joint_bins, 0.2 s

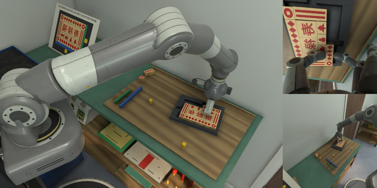R joints 17 67 25 69 -44 56 -36, 752 -21 47, 4 3 -100, 82 57 5, 21, tips 0 -24 158, 30 116 164, 0 21 160, -30 116 164. Torso joints 838. Camera 124 -485 805, 36 64 -68, 87 -49 0

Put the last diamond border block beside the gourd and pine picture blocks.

128 125 128 130 129 130 128 37 128 128 128 128 131 126 128 128 128 128 130 126 128
